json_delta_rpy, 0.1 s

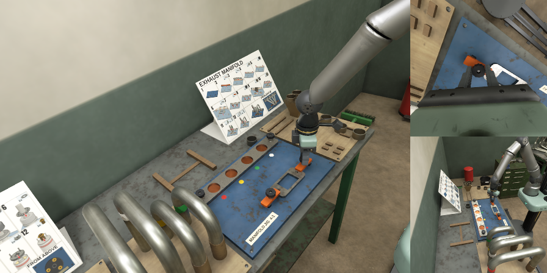R 465 33 44, 0 0 -100, -61 79 0, 30. Base. Camera 133 662 675, 67 -47 -58, -66 -74 -16

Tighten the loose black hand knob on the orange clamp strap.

{"arm": {"position": {"x": -0.3, "y": -0.4, "z": -0.1}, "rotation": {"roll": 0.0, "pitch": 0.0, "yaw": -11.7}, "grip": 0.00}}
